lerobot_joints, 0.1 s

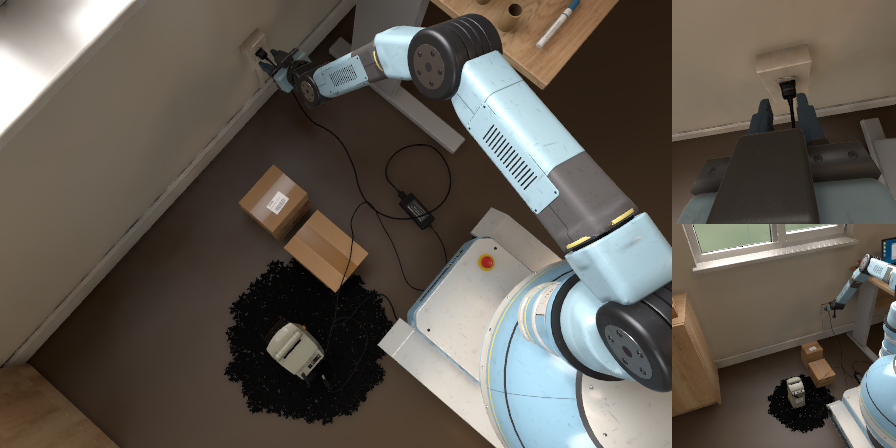R joints 19 94 20 65 -6 -28 -22, 1038 -92 409, 79 -1 -61, -2 -100 -1, 33. Camera 538 281 1764, 7 -12 -99, -76 -65 2
{"j1.pos": 19.1, "j2.pos": 94.2, "j3.pos": 19.8, "j4.pos": 65.1, "j5.pos": -5.7, "j6.pos": -27.7, "j7.pos": -22.0, "grip.pos": 35}

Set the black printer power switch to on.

{"j1.pos": 19.1, "j2.pos": 89.8, "j3.pos": 19.7, "j4.pos": 75.6, "j5.pos": 0.7, "j6.pos": -31.0, "j7.pos": -23.3, "grip.pos": 33}
